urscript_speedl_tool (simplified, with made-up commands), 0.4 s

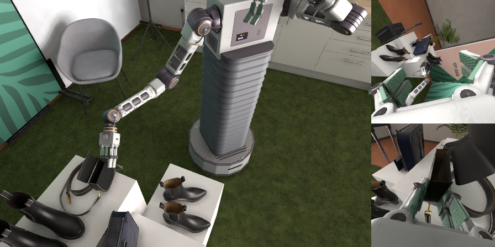R -393 964 558, -3 50 -87, -96 22 17, 31. L 226 398 869, -52 41 -75, -24 -91 -34, 112. Camera 1021, -2 77 64, 100 2 0

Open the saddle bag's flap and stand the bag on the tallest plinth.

right: speedl(in_tool([-0.001, 0.002, 0.002, 0.00, 0.00, 0.00]), a=5)
right: rq_move(149)
left: speedl(in_tool([0.000, 0.000, 0.000, 0.00, 0.00, 0.00]), a=5)
left: rq_move(0)
